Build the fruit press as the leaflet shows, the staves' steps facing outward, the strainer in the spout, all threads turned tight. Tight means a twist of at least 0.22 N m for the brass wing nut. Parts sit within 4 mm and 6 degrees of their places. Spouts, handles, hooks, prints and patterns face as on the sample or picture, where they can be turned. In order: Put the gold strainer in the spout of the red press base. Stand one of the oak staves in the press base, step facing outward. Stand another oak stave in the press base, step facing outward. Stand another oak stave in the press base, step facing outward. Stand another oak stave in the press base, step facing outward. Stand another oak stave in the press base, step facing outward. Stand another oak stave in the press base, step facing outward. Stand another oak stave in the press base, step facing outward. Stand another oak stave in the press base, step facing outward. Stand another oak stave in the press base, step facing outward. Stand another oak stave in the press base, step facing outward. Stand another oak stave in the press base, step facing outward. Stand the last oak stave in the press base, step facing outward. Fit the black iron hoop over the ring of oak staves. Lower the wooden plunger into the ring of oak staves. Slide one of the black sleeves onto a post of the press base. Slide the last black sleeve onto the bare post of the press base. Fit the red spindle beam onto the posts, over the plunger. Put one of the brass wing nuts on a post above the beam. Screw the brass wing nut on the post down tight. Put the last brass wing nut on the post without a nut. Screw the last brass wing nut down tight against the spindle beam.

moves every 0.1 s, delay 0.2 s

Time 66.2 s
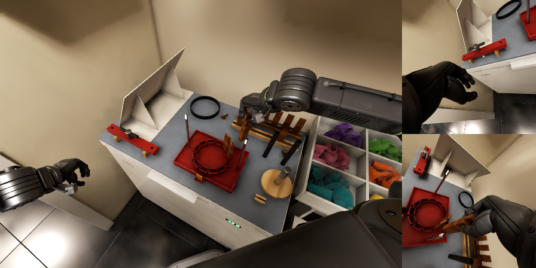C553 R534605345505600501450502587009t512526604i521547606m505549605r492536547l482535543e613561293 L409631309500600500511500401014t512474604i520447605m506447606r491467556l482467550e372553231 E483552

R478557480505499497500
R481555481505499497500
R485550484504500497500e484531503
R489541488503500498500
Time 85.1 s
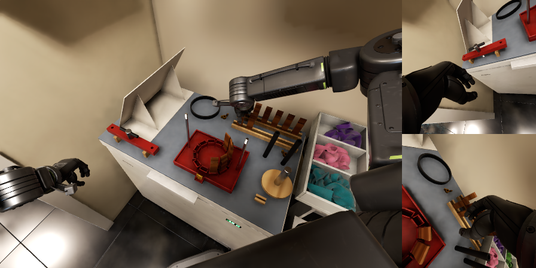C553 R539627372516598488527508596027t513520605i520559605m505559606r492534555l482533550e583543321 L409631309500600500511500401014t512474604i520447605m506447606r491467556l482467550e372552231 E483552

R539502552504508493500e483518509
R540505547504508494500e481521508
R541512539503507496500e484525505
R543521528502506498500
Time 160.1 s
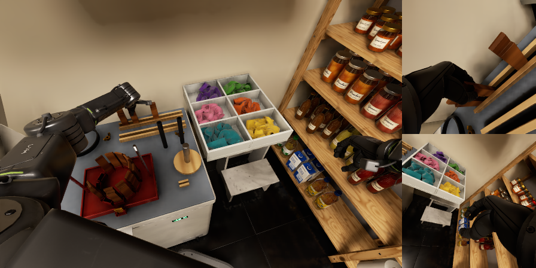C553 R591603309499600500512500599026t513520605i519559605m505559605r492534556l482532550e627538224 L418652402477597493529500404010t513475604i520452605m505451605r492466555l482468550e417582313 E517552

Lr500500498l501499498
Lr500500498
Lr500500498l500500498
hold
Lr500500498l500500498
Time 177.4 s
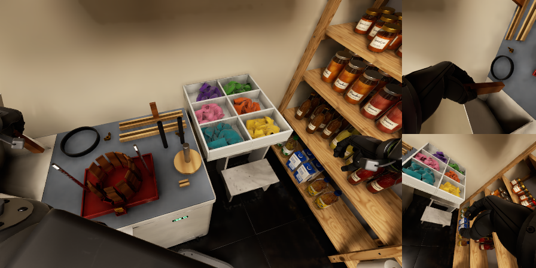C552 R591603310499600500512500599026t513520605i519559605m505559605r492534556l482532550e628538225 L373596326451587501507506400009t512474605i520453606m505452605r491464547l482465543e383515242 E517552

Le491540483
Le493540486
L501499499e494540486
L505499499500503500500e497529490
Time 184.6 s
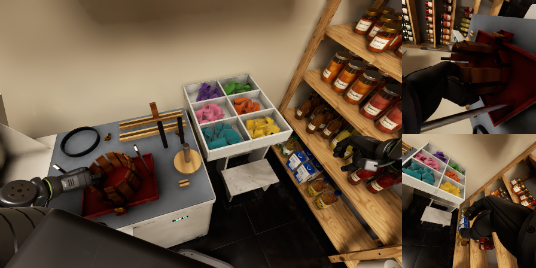C552 R591603310499600500512500599026t513520605i519559605m505559605r492534556l482532550e628539225 L404648316484582555405501469027t513482605i520442605m506442605r491466550l481465544e382571226 E517552

Ll500500501
Ll501500501
L500498500501500499500l501500501
L499493499501501498500l500500501
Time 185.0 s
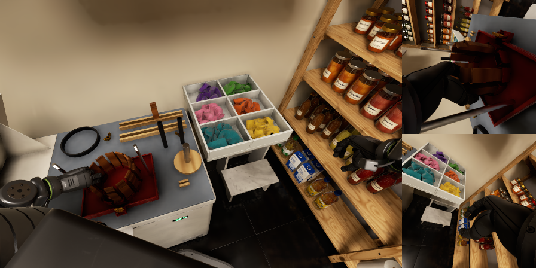C552 R591603310499600500512500599026t513520605i519559605m505559605r492534556l482532550e628539225 L404648316484582555405501469027t513480605i520441605m506441606r491466555l482467548e382571226 E517552

L499485499501502497500l500500501
L500473499501503497500l500500501
L501462499501504497500
L503451499500503498500
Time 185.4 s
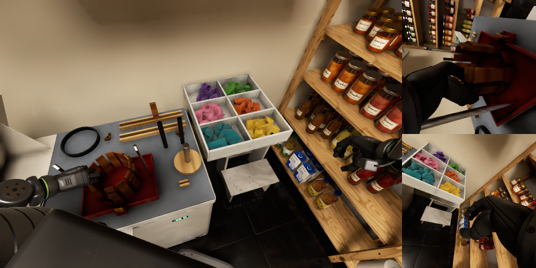C552 R591603310499600500512500599026t513520605i519559605m505559605r492534556l482532550e628539225 L404645316486582556404504471027t513480605i520441605m506441606r491466555l482467549e383572224 E517552

L504443499499502500500
L506437500498501502500
L507434500498501503500
L508433501498500504500
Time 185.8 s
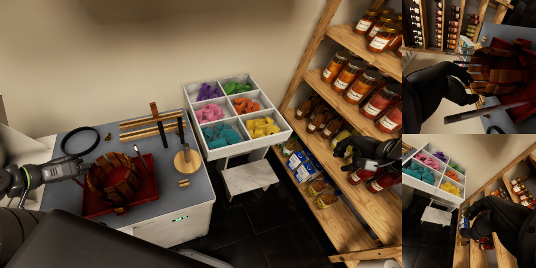C552 R591603310499600500512500599026t513520605i519559605m505559605r492534556l482532550e628539225 L405627316489582556404505474027t513480605i520441605m506441606r491466555l482467549e382563221 E517552

L508435502498500504500
L509441509497497503500
L511450518496494501500
L514463533494490499500
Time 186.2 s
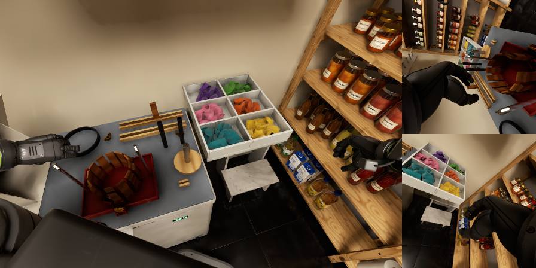C552 R591603310499600500512500599026t513520605i519559605m505559605r492534556l482532550e628539225 L407604317485584553403500474027t513480605i520441605m506441606r491466555l482467549e381549219 E517552

L517474547493487497500
L519483558493483495500
L520488563493481494500
L521491565493480493500
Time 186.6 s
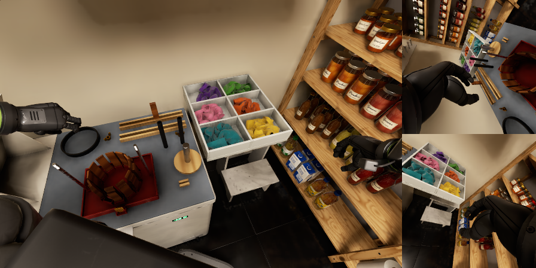C552 R591603310500600500512500599026t513520605i519559605m505559605r492534556l482532550e628539225 L412591329480588543407498462027t513480605i520441605m506441606r491466555l482467549e378538231 E517552

L521491565493480493500
L521491565493480493500
L520491565493480494500
L520491565493480494500
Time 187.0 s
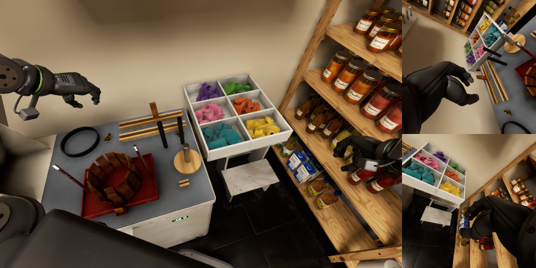C552 R591603310500600500512500599026t513520605i519559605m505559605r492534556l482532550e628539224 L419588351478593529419499442027t513480605i520441605m506441606r491466555l482467549e375538257 E517552

L519491565492480494500
L519491565492480494500
L519491565492480495500
L520491565493480495500e553514567
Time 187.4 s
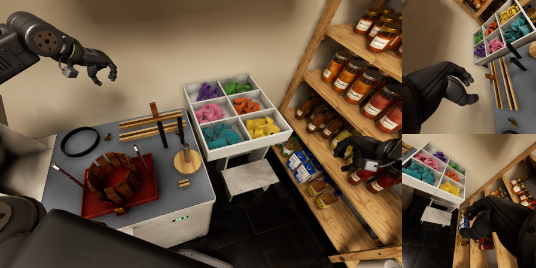C553 R591603310500600500512500599026t513520605i519559605m505559605r492534556l482532550e628539224 L425585374481597514435498424027t513480605i520441605m506441606r491466555l482467549e381550284 E517552

L520492564493480495500e558501561
L520494561493480495500e563490556
L519498556494480496500e567486550
L516510544496480498500
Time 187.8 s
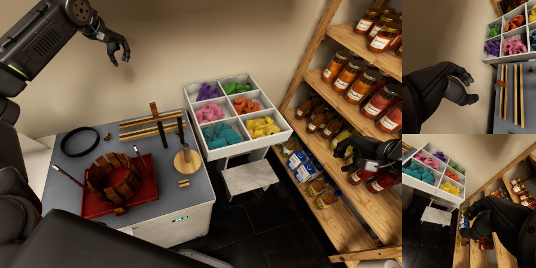C553 R591603309500600500512500599026t513520605i519559605m505559605r492534556l482532550e628539224 L432583397487599499455493411027t513480605i520441605m506441606r491466555l482467549e398557307 E517552

L513524531499481500500
L509541515502481501500
L506554503504481502500
L504562496504482503500
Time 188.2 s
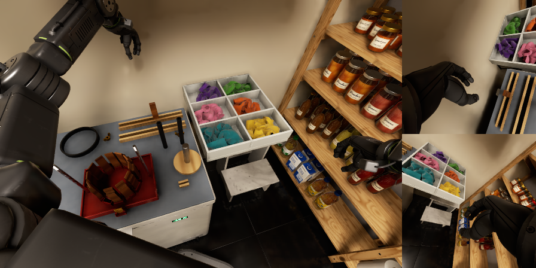C553 R591603309499600500512500599026t513520605i519559605m505559605r492534556l482532550e627539223 L437588412492599490477489403027t513480605i520441605m506441606r491466555l482467549e418554321 E517552

L504565493505482503500
L505566493505482503500
L506566493505482503500
L506565493504483503500
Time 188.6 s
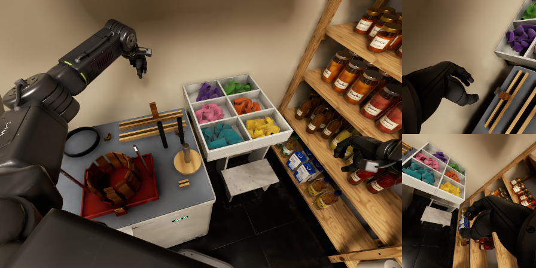C553 R591603309499600500512500599026t513520605i519559605m505559605r492534556l482532550e628539223 L440610412490599493500493400027t513480605i520441605m506441606r491466555l482467549e419564320 E517552

L506564493504484503500
L504560493503486502500
L503554495503489502500
L502544496
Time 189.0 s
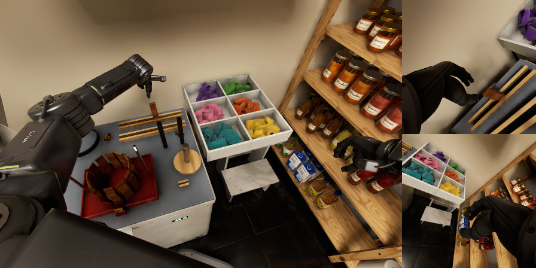C553 R591603309499600500512500599026t513520605i519559605m505559605r492534556l482532550e627539224 L441634410488599495521498402027t513480605i520441605m506441606r491466555l482467549e423574319 E517552

L501535497501497501500
L500523498
L499513498
hold
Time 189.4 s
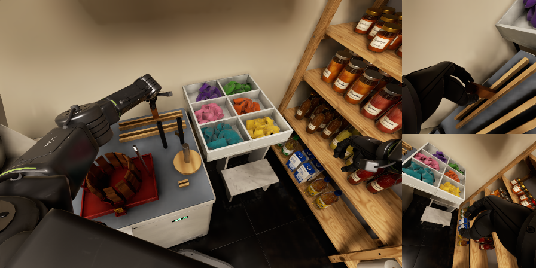C553 R591603309499600500512500599026t513520605i519559605m505559605r492534556l482532550e627539223 L442650409487599496529500404027t513480605i520441605m506441606r491466555l482467549e431582319 E517552

L500501498
hold
L500499499
hold
hold
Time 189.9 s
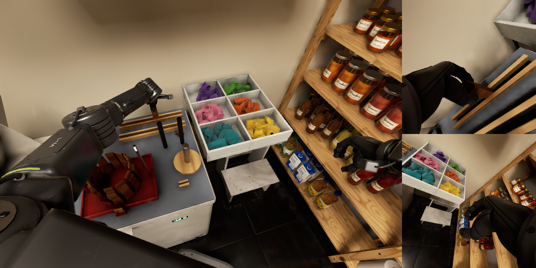C553 R591603309499600500512500599026t513520605i519559605m505559605r492534556l482532550e627539224 L442652409487599496529500404027t513480605i520441605m506441606r491466555l482467549e434583319 E517552

Lt500496500i500503500m499503500
Lt500494500i500505500m499506500
Lt500494500i500506500
Lt500494500i500506500m500506500
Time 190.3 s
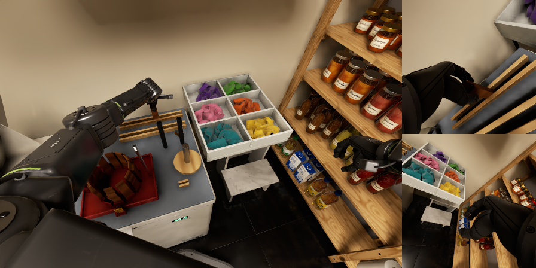C553 R591603309499600500512500599026t513520605i519559605m505559605r492534556l482532550e627539223 L442652409487599496529500404025t513479605i520441605m506442606r491466555l482467549e434583319 E517552

Lt500494500i500506500m500506500
Lt500494500i500506500m500506500
Lt500497499i500502499m500502499
Lt501491497i499503499m500503498r500500499
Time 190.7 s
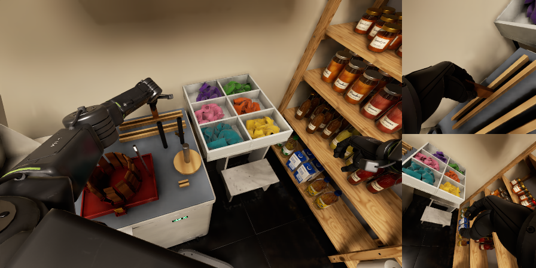C553 R591603309499600500512500599026t513520605i519559605m505559605r492534556l482532550e627539224 L442652409487599496529500404012t513473605i520448606m505449606r491466555l482467549e434583319 E517552

Lt501486495i499505498m500505497r500500497l501500498
Lt501484494i499507497m500507496
Lt501486495
Lr500500498l500500498
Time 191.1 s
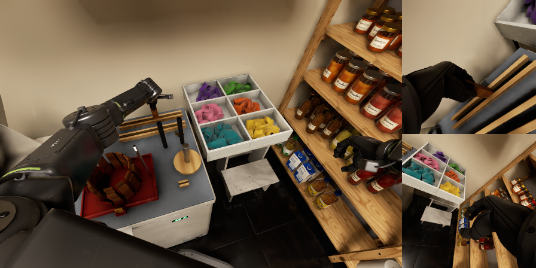C553 R591603309499600500512500599026t513520605i519559605m505559605r492534556l482532550e627539224 L442652409487599496529500404010t513472605i520449606m505449606r491466554l482467549e434583319 E517552

Lm499507497r500500498
hold
Li498506498r500500498l500499498
hold
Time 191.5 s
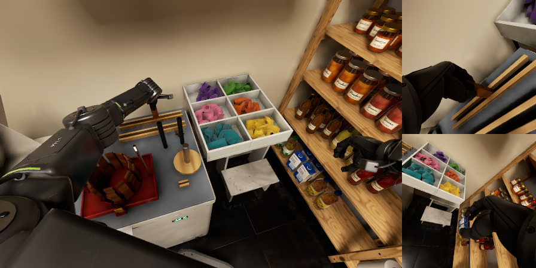C553 R591603309499600500512500599026t513520605i519559605m505559605r492534556l482532550e627539223 L442652409487599496529500404009t513472605i521450605m505450605r492466551l482467546e434583319 E517552

hold
L500497498i499507498r500499498l500499498
L499495498
L499489497
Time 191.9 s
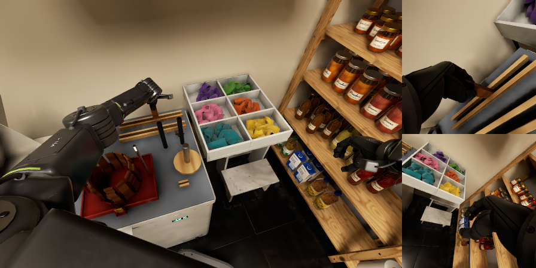C553 R591603309499600500512500599026t513520605i519559605m505559605r492534556l482532550e627539223 L442652409487599496529500404009t513471605i520449605m505450605r492466549l482466544e434583319 E517552

L498481495500501500500
L494469491499502502500r500499499e472486498
L491460485497503503500
L486453478495504505500
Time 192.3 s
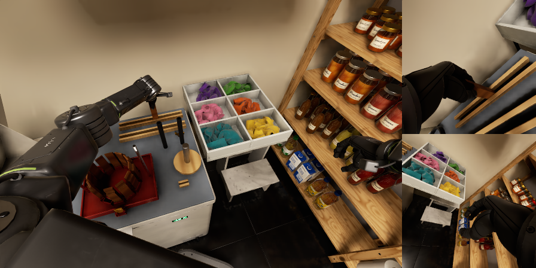C553 R591603309499600500512501599026t513520605i519559605m505559605r492534556l482532550e627539223 L442648408487599496528500404009t513471605i520449605m505450605r492465548l482465543e431582319 E517552

L483449472494505506500
L480446469493505507500
L480446467493506507500
L481450464494507505500e463474483
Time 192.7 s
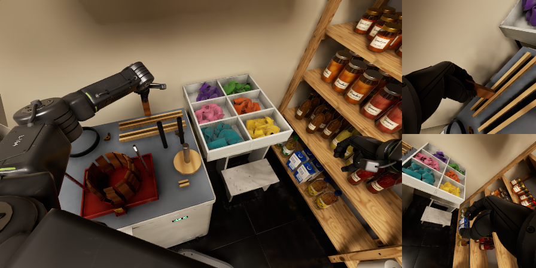C553 R591603309499600500512500599026t513520605i519559605m505559605r492534556l482532550e627539223 L437631401480598492523497403009t513471605i520449605m505450605r492465547l482465543e417575316 E517552

L482455460496508503500e461469479
L484465452499509498500e456470469
L486473445501510493500
L488482438504511489500
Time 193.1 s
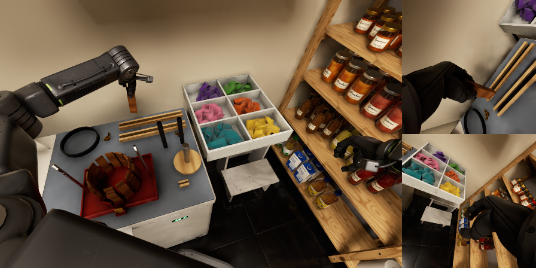C553 R591603309499600500512501599026t513520605i519559605m505559605r492534556l482532550e627539223 L430614388474596490515493401009t513471605i520449605m505450605r492465547l482465543e402565309 E517552

L489486435506511487500
L490490433506512486500
L491493433506512486500
L492500434505510488500
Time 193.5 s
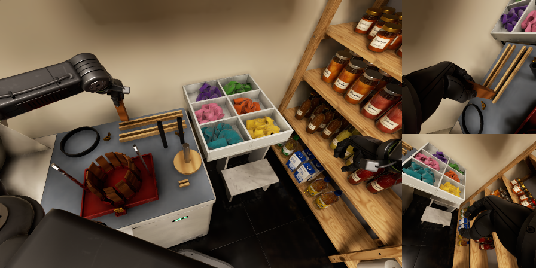C553 R591603309499600500512501599026t513520605i519559605m505559605r492534556l482532550e628539224 L427608368485599499501499400009t513471605i520449605m505450605r492465547l482465543e385556291 E517552

L492508436503509492500
L491519440501507496500
L491527443500506500500
L490533444499504502500
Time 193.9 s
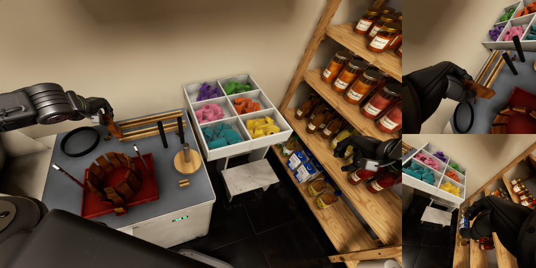C552 R591603310499600500512500599026t513520605i519559605m505559605r492534556l482532550e628539224 L424608346497600506489506401009t513471605i520449605m505450605r492465547l482465543e376543268 E517552

L490535445499504504500
L489536444499504504500
L490536445499504505500
L491535449499503504500
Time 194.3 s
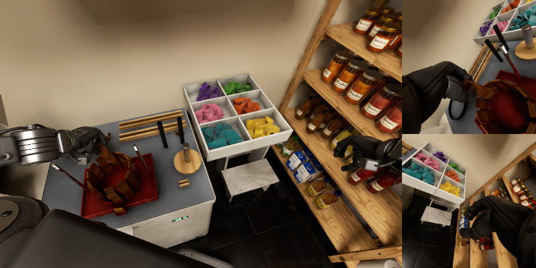C552 R591603310499600500512501599026t513520605i519559605m505559605r492534556l482532550e628539224 L420620326494600507483506402009t513471605i520449605m505450605r492465547l482465543e375537255 E517552

L492533455498503504500m500506498r500499500
L494530465499502503500
L495525475499502503500
L497518486
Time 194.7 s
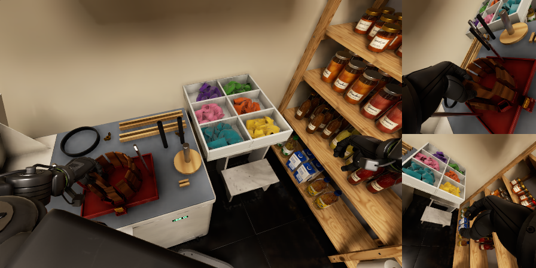C552 R591603310499600500512500599026t513520605i519559605m505559605r492534556l482532550e628539225 L417632309490599506479504402009t513471605i520449605m505449605r492464547l482465543e375538248 E517552

L499512493
L500506498
hold
hold
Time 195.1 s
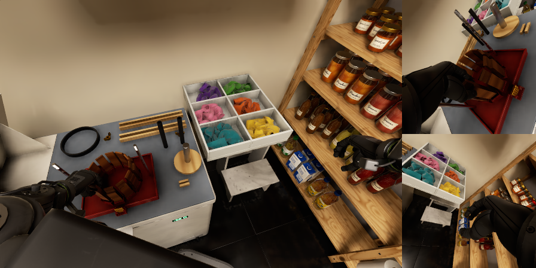C552 R591603310499600500512500599026t513520605i519559605m505559605r492534556l482532550e628539225 L416639304488599506478503403009t513471605i520449605m505449606r492464547l482465543e374542247 E517552

hold
L500501499
L499503499500502500500
L499505500e499504499
L500505500
